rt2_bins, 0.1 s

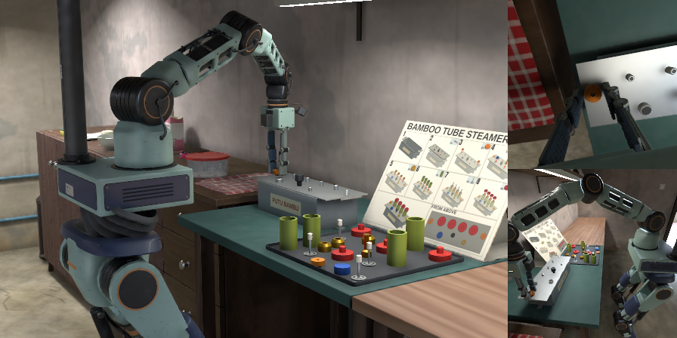R 601 307 897, 0 0 -100, 5 -100 0, 39. Base. Camera -650 -1540 1283, 53 83 -17, 84 -54 -1

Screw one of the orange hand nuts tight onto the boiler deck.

0 128 128 128 128 129 152 211 128 128 128
